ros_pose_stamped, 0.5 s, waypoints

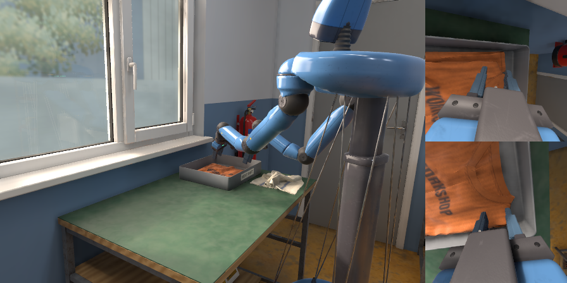R 603 -51 83, 23 13 -97, 32 -95 -5, 40. L 776 45 92, 49 -19 -85, 16 -94 30, 40. Base. Camera -673 1166 546, 79 -59 -20, -59 -80 2
right_pose: {position: {x: 0.6026, y: -0.0515, z: 0.0825}, orientation: {x: -0.979, y: -0.156, z: -0.123, w: 0.046}}
right_gripper: {position: 0.0400}
left_pose: {position: {x: 0.7763, y: 0.0451, z: 0.0923}, orientation: {x: 0.955, y: 0.117, z: 0.241, w: 0.130}}
left_gripper: {position: 0.0400}
base: {forward: 0.0000, left: 0.0000, turn_left: 0.000}

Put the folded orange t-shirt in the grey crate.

right_pose: {position: {x: 0.6039, y: -0.0732, z: 0.0572}, orientation: {x: -0.987, y: -0.107, z: -0.117, w: 0.015}}
left_pose: {position: {x: 0.7925, y: 0.0414, z: 0.0711}, orientation: {x: 0.951, y: -0.088, z: 0.286, w: 0.080}}
base: {forward: 0.0001, left: 0.0001, turn_left: 0.000}
